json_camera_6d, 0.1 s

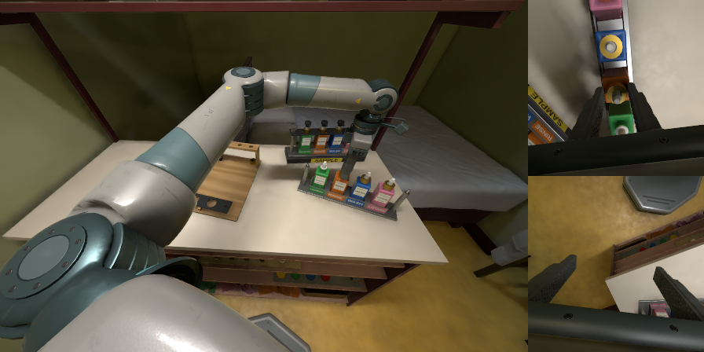R 449 158 261, 0 72 70, -83 -39 40, 128. L 289 -15 627, 0 72 70, -38 65 -66, 38. Base. Head 34 44. Camera 555, 0 -72 -70
{"right": {"position": [0.449, 0.158, 0.261], "rotation": [-0.560, 0.578, -0.594, -0.829, -0.389, 0.402], "gripper": 0.128}, "left": {"position": [0.289, -0.015, 0.627], "rotation": [0.927, 0.262, -0.270, -0.376, 0.647, -0.664], "gripper": 0.038}, "base": [0.000, 0.000, 0.000], "head": [0.594, 0.769]}

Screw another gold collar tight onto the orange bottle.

{"right": {"position": [0.449, 0.158, 0.261], "rotation": [-0.560, 0.578, -0.594, -0.829, -0.390, 0.402], "gripper": 0.128}, "left": {"position": [0.288, -0.015, 0.626], "rotation": [0.962, -0.191, 0.197, 0.274, 0.670, -0.690], "gripper": 0.038}, "base": [0.000, 0.000, 0.000], "head": [0.593, 0.769]}
